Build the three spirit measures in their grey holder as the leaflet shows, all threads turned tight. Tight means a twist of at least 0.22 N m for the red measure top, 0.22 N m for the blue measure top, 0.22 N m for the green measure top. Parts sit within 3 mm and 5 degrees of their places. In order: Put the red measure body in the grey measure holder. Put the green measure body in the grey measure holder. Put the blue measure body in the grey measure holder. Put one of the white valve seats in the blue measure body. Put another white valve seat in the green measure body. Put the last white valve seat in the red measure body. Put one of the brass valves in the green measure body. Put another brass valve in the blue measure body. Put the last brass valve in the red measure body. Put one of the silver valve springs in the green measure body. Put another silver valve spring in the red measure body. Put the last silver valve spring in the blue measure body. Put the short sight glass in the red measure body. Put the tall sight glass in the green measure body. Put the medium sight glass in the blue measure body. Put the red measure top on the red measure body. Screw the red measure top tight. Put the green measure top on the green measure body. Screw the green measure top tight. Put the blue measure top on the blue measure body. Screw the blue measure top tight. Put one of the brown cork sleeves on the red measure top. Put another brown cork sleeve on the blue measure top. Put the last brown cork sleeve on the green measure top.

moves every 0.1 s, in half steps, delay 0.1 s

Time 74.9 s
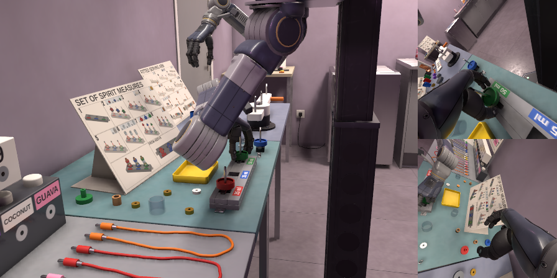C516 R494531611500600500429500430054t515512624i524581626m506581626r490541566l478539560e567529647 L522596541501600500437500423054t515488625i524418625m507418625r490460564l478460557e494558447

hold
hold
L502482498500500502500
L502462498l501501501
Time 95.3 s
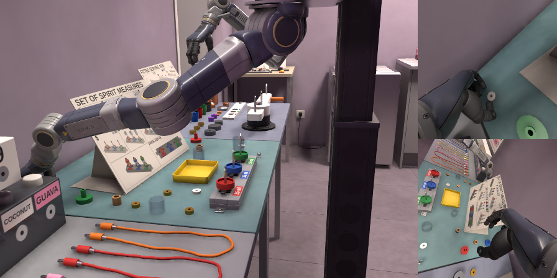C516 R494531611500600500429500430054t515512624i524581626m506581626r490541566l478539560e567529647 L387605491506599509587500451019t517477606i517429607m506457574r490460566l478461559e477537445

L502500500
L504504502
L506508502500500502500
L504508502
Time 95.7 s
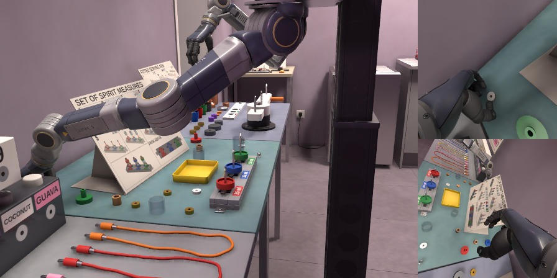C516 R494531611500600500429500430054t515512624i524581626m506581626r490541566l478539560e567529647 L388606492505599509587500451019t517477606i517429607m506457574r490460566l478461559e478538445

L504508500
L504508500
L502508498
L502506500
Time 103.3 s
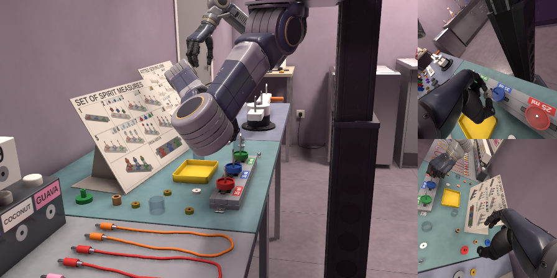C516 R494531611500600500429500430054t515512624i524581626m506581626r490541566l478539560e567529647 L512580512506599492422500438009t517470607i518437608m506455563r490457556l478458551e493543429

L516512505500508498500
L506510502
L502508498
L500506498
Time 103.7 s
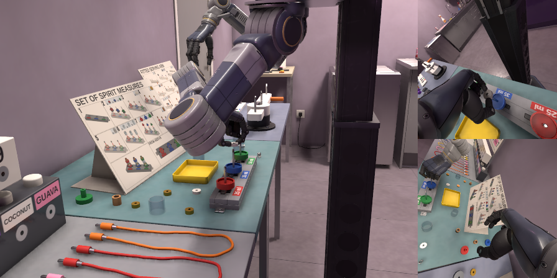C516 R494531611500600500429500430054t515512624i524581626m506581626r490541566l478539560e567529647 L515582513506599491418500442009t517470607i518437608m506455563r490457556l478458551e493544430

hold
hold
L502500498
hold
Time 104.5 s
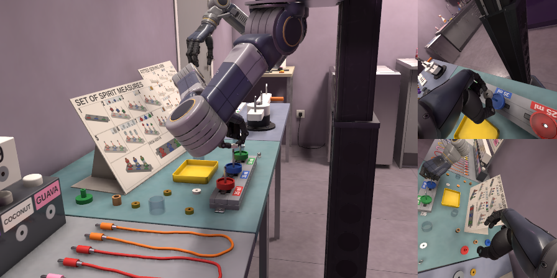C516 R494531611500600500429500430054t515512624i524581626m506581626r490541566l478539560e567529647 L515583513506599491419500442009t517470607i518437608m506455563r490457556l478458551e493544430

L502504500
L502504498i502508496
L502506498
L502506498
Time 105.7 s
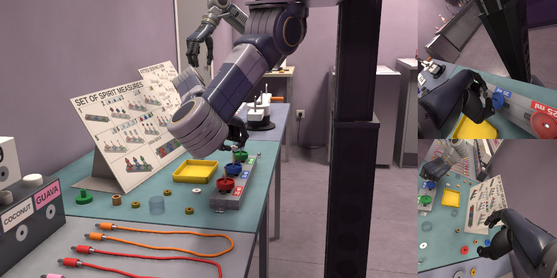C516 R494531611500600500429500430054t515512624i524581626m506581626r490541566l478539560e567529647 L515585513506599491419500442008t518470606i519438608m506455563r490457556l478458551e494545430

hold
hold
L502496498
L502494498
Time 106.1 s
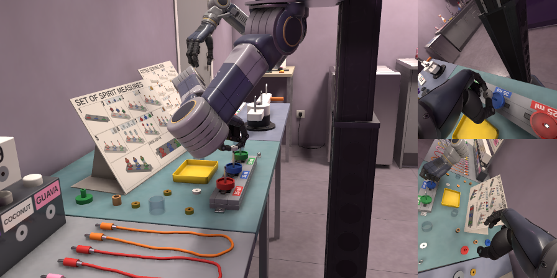C516 R494531611500600500429500430054t515512624i524581626m506581626r490541566l478539560e567529647 L515585513506599491419500442008t518470606i519438608m506455563r490457556l478458551e494545430

L502494498
L502494498
hold
hold
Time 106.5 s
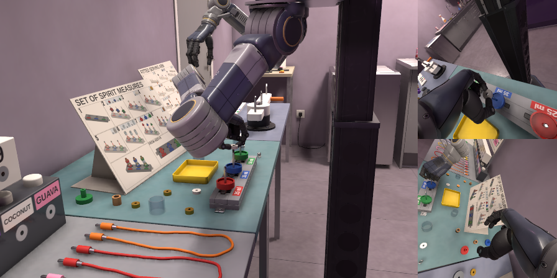C516 R494531611500600500429500430054t515512624i524581626m506581626r490541566l478539560e567529647 L515584513506599491419500442008t518470606i519438608m506455563r490457556l478458551e494545430

hold
L500500500502500498500
L500500500504500494500
L500500500504500492500
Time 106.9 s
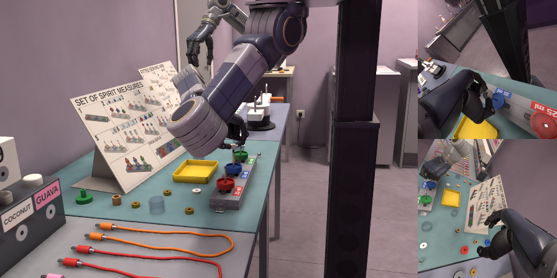C516 R494531611500600500429500430054t515512624i524581626m506581626r490541566l478539560e567529647 L515584513507599492418501442008t518470606i519438608m506455563r490457556l478458551e494545430

L500500500504500492500
L500500500504500492500
L500502498
L502506498
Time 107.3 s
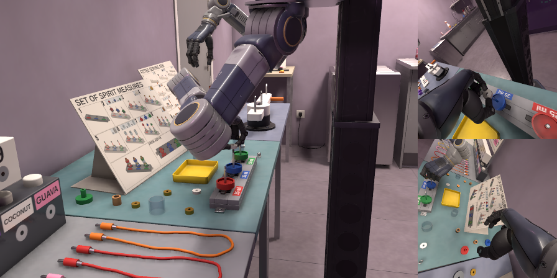C516 R494531611500600500429500430054t515512624i524581626m506581626r490541566l478539560e567529647 L515584514514599494419508442008t518470606i519438608m506455563r490457556l478458551e496546430

L502506500
L502504500
L502504498
L502506498
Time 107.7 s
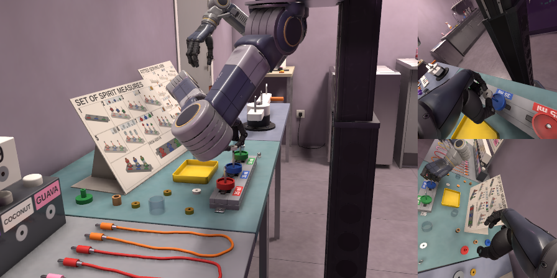C516 R494531611500600500429500430054t515512624i524581626m506581626r490541566l478539560e567529647 L515585514514599494419508442008t518470606i519438608m506455563r490457556l478458551e496546430

L502508498
L502510498
L500512498
L500512498
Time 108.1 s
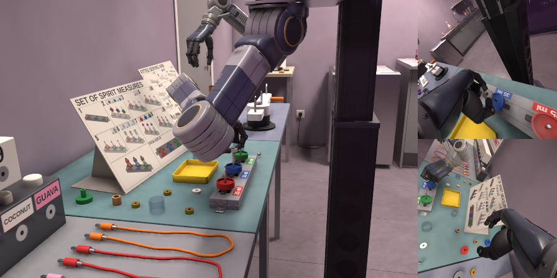C516 R494531611500600500429500430054t515512624i524581626m506581626r490541566l478539560e567529647 L515587514514599494419508442008t518470606i519438608m506455563r490457556l478458551e497547429

L502510498
L502510498
L502510500
L502510500
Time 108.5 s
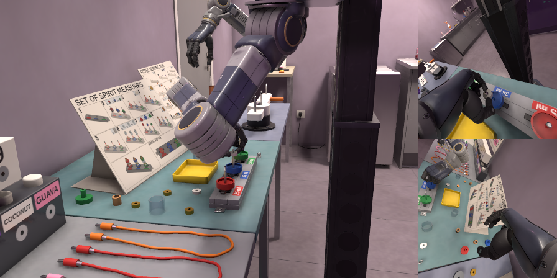C516 R494531611500600500429500430054t515512624i524581626m506581626r490541566l478539560e567529647 L515589514514599494419508442008t518470606i519438608m506455563r490457556l478458551e497548429

L502510498
L502510498
L502512498
L502512498
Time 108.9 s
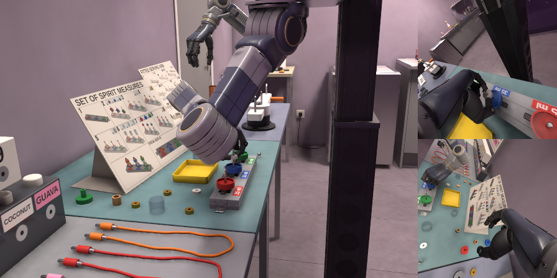C516 R494531611500600500429500430054t515512624i524581626m506581626r490541566l478539560e567529647 L515592514514599494419508442008t518470606i519438608m506455563r490457556l478458551e498548429

L502510498
L502510500
L502510500
L502510498
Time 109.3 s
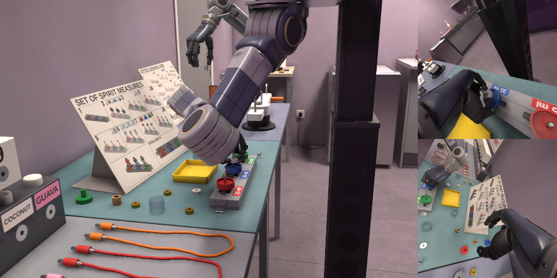C516 R494531611500600500429500430054t515512624i524581626m506581626r490541566l478539560e567529647 L515595514514599494419508442008t518470606i519438608m506455563r490457556l478458551e499549430

L500510498
hold
L502504500
hold
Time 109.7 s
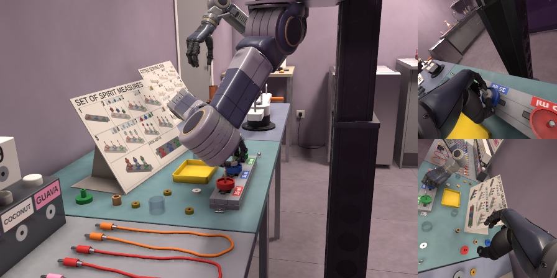C516 R494531611500600500429500430054t515512624i524581626m506581626r490541566l478539560e567529647 L515596514514599494419508442008t518470606i519438608m506455563r490457556l478458551e499549430

L502502498t500498499i500504498
Lt500499500i500501500
Lt500502500i500499500
Lt500503501i500498500
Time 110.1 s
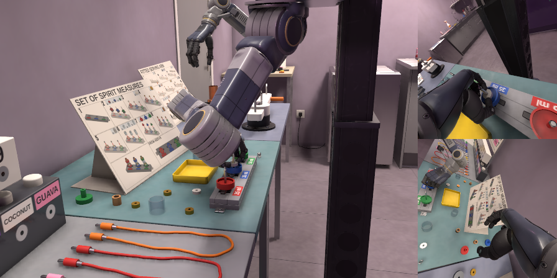C516 R494531611500600500429500430054t515512624i524581626m506581626r490541566l478539560e567529647 L515597514514599494419508442008t518470606i518437608m506455563r490457556l478458551e499549430

Lt500505500i500497499
Lt499506500i499494499m500501502r500501502l500501501
Lt499506500m500501506r500502504l500502503
Lt499505500i499497500r500503505l501502506
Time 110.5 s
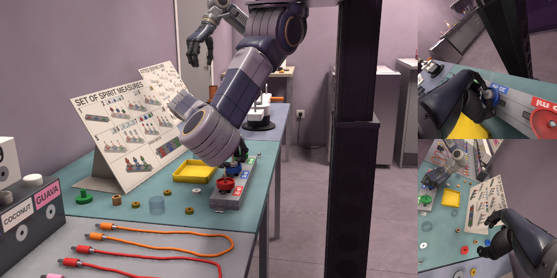C516 R494531611500600500429500430054t515512624i524581626m506581626r490541566l478539560e567529647 L515597514514599494419508442015t517474606i518432607m506455564r490457557l478459552e499549430

Lt499504501m500500506r500501506l500501504
Lt500502501m500500507r500501507l501501505
L500500498t500500501i500501500m500501505r500500504
Lt500497500i500504499m500501500r499500500l501500500
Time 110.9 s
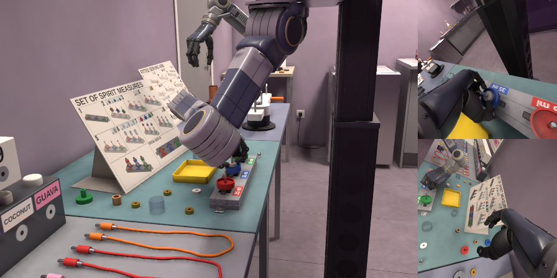C516 R494531611500600500429500430054t515512624i524581626m506581626r490541566l478539560e567529647 L515597514514599494419508442017t517476606i517431607m506456573r490460564l478461558e499549430

Lt501495499i501506498m500500497r500500497l501500497
Ri500501500 Lt501495499m500500497
Rt500495501i498507501m499491497 Lm500500497r500500497l501500498
Rt500487501i496516501m498474482 Lm500500497r500500497l500500498
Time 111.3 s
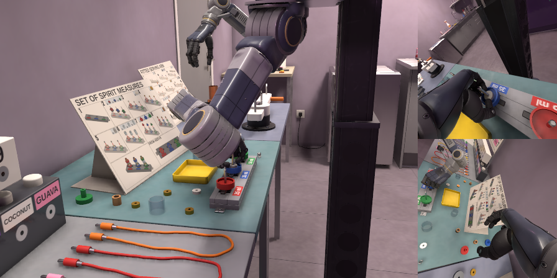C516 R494531611500600500429500430054t515512624i524581626m506581626r490541566l478539560e567529647 L515597514514599494419508442010t517472605i518436605m506457571r490460563l479461556e499549430

Rt500480499i494518499m499465463 Lt500499500i500500501m500500497l500500498
Rt500481498i494517497m501472458 Lm500500497r500500497l500500498
Ri495510497m501487468 Lm500500497l500499498
Rm501497484 Lm500500497r500499497l500499498
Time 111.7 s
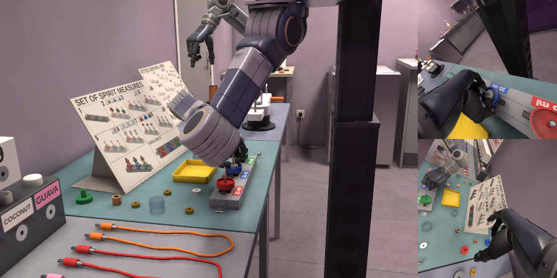C516 R494531611500600500429500430068t515491624i517603625m506544586r490541566l478539560e567529647 L515597514514599494419508442008t518470605i518436606m506457567r490460559l479461554e499549430

Rm500500493 Lm500500497
Lm500499498l500499499
Lt500505501i499495501m500500510r500501509l500501508
Li499494501
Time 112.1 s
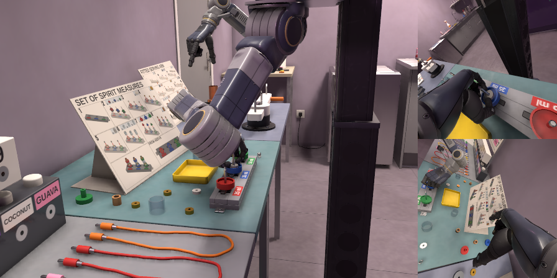C516 R494531611500600500429500430071t515488623i515605624m506544575r490541566l478539560e567529647 L515597514514599494419508442008t517470605i518436606m506456564r490459557l478459552e499549430

Lt500505501i499495501
Lt499503501r500500502l500500502
Lt500503501r500499500
hold
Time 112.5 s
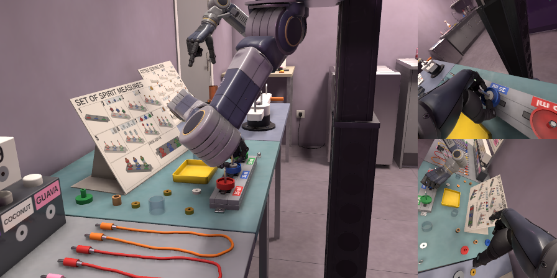C516 R494531611500600500429500430071t515488623i515606624m506544574r490541566l478539560e567529647 L515597514514599494419508442015t517475606i517431607m506457574r490460566l478461560e499549430

Lt500502501
hold
Li500499501
Lt499502501
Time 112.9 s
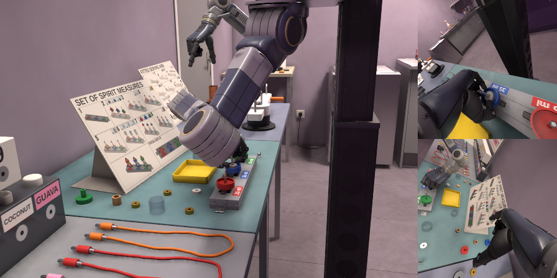C516 R494531611500600500429500430071t515488623i515606624m506544574r490541566l478539560e567529647 L515597514514599494419508442016t517475606i517431607m506457574r490460566l478461560e499549430

hold
hold
hold
hold
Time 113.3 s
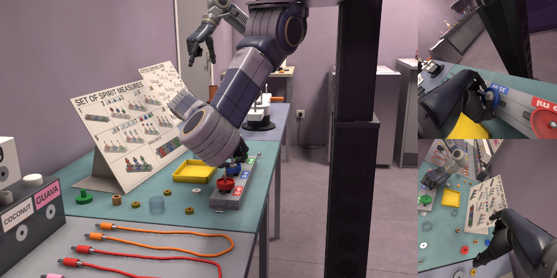C516 R494531611500600500429500430071t515488623i515606624m506544574r490541566l478539560e567529647 L515597514514599494419508442016t517475606i517431608m506457574r490460566l478461560e499549430

hold
hold
Li499499501
Lt499503501
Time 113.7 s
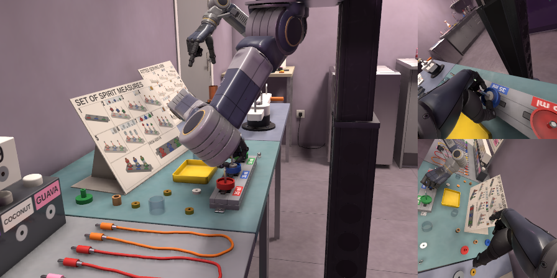C516 R494531611500600500429500430071t515488623i515606624m506544574r490541566l478539560e567529647 L515597514514599494419508442016t517475606i517431608m506457574r490460566l478461560e499549430

Lt500503501i499499500
hold
hold
hold
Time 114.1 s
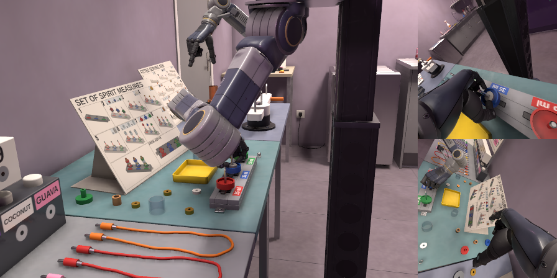C516 R494531611500600500429500430071t515488623i515606624m506544574r490541566l478539560e567529647 L515597514514599494419508442017t517475606i517430608m506457574r490460566l478461560e499549430

Lt500503501
hold
hold
hold
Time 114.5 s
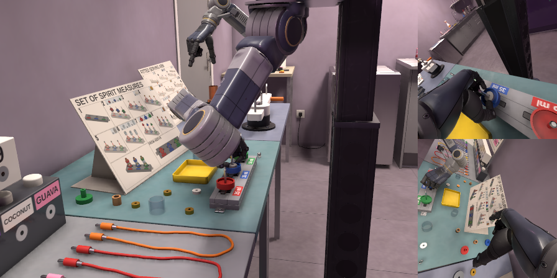C516 R494531611500600500429500430071t515488623i515606624m506544574r490541566l478539560e567529647 L515597514514599494419508442017t517476606i517430608m506457574r490460566l478461560e499549430

hold
hold
Li500501500
Lt500501500
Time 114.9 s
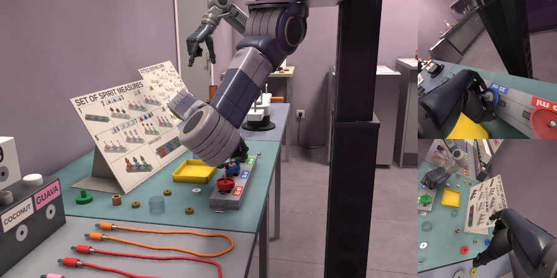C516 R494531611500600500429500430071t515488623i515606624m506544574r490541566l478539560e567529647 L515597514514599494419508442019t517478607i517430608m506457574r490460566l478461560e499549430

hold
Lt500500499
Lt500499500
hold
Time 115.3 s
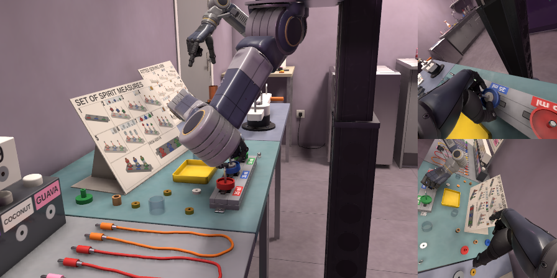C516 R494531611500600500429500430071t515488623i515606624m506544574r490541566l478539560e567529647 L515597514514599494419508442019t517478607i517431608m506457574r490460566l478461560e499549430

Lt500499500
Lt500499500
hold
Lt500499500
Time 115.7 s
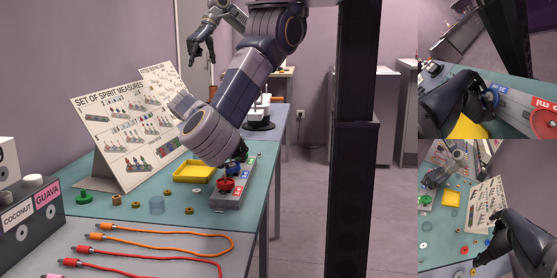C516 R494531611500600500429500430071t515488623i515606624m506544574r490541566l478539560e567529647 L515597514514599494419508442018t517477606i517430608m506457574r490460566l478461560e499549430

Lt500499500
hold
Lt500498499
hold
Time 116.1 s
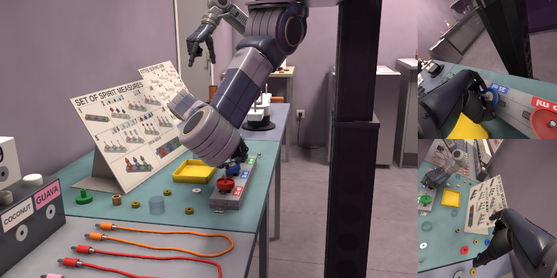C516 R494531611500600500429500430071t515488623i515606624m506544574r490541566l478539560e567529647 L515597514514599494419508442018t517476606i517430608m506457574r490460566l478461560e499549430

hold
R512512497500494500500t500509502i500489502 L502482500496500508500t501499500i500501499
R522528497500486500500t500516501i500483498 L504462500491500514500
R530544498500480498500t500515499i500484497e525530487 L504448500493500510500
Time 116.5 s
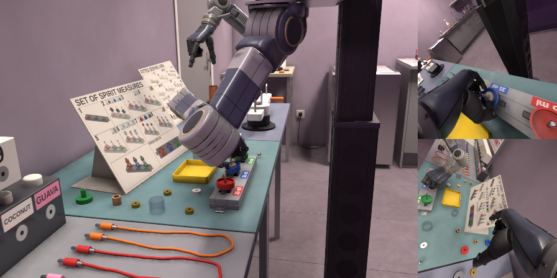C516 R496533611500600500431500427065t515492624i515600625m506544574r490541566l478539560e569532645 L515594514510599492419504442016t517475606i517431608m506457574r490460566l478461560e497548430

R536556500498476498500t500511495i500487489e541520488 L502444498t500501500
R542566498498470498500t500509490i501488485e547522484 L494450494500492500500
R544574496498466498500t501511484i501489487e547518484 L483458489502482500500i500500501
R542580494500466496500t501511487i501490493e539520482 L469464480502474502500
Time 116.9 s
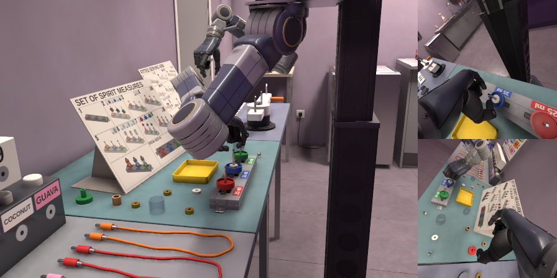C516 R504547611502600499448500415037t515509618i516579612m506544574r490541566l478539560e579537642 L513583513507599491421500438017t517476606i517431607m506457574r490460566l478461560e495545429

R542582492500468496500t501511491i500498498e529534475 L457470472502468502500
R542582490498468496500t500503497i501496500e529526476 L446476469502466502500t500500501
R544584490498466496500t500505499e533508484 L442480467502468502500
R544586492500466496500e527510485 L436484463502468504500
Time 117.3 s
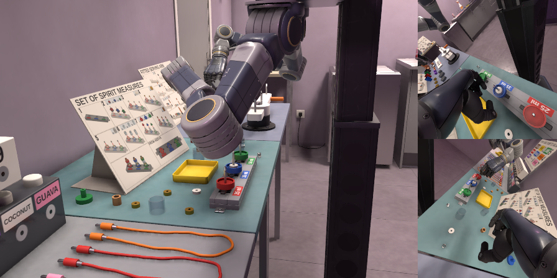C516 R513565609505600498471500404023t516520607i517573608m506544574r490541566l478539560e586542637 L503576507507600494438500421017t517476606i517431608m506457574r490460566l478461560e504542420

R544586490500468496500t500501499i500498499e523506489 L428488460502466504500
R541582486500468498500t500503499i500495498m500500498r500500498l501500498e520496495 L424490454502466504500
R541580484502466498500t500498500i500499500m501500500r500499500l501500500e512500493 L421494452500468506500
R539576480502466496500t500502499i500497499m500500499r500500499l501500499e504510492 L428496456500468506500
